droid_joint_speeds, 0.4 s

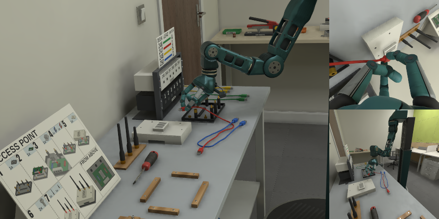R joints -56 23 95 1 -113 -12, 355 451 900, 27 66 -70, 25 65 71, 23, tips 0 29 105, 13 7 149, -13 7 149. Torso joints 684. Base. Camera -857 1804 1556, 66 -67 -34, -73 -68 -8

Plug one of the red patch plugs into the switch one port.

[0.31, -0.19, 0.25, -0.02, 0.00, 0.61, 0.95, 0.000, 0.000, 0.000, 0.000, 0.000, 0.000, 0.000, 0.000, 0.000, 0.000, 0.000, 0.000, 0.000]
